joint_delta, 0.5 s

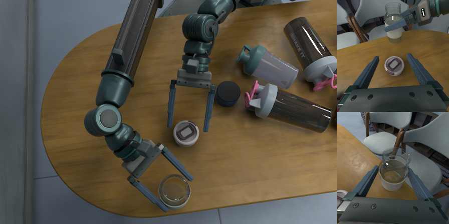R joints -22 238 216 56 -69 103, 853 356 88, 4 86 -52, 100 -5 1, 80. L joints 1 23 54 -36 -42 45, 701 281 81, 73 42 -55, 49 -87 0, 80. Torso joints 368. Camera 943 401 868, -28 -21 -93, -60 80 0

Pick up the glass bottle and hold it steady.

R500500501498498503483
